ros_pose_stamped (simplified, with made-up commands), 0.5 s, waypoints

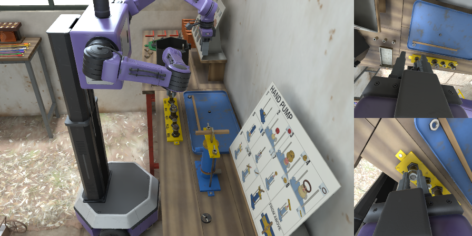R 327 113 63, 0 0 -100, 88 -47 0, 21. L 486 187 270, 0 0 -100, 9 -100 0, 36. Base. Camera 339 -1198 931, 1 79 -62, 100 0 2
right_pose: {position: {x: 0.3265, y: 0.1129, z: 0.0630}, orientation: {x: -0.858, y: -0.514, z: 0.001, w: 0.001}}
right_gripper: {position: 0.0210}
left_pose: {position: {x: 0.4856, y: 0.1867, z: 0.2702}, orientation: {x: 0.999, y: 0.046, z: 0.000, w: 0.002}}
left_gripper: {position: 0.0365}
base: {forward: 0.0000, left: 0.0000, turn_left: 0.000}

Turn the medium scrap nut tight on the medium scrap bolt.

right_pose: {position: {x: 0.3267, y: 0.1130, z: 0.0629}, orientation: {x: -0.981, y: -0.193, z: 0.001, w: 0.001}}
right_gripper: {position: 0.0000}
left_pose: {position: {x: 0.4858, y: 0.1865, z: 0.2701}, orientation: {x: 0.999, y: 0.045, z: 0.001, w: 0.001}}
base: {forward: 0.0001, left: 0.0000, turn_left: 0.000}
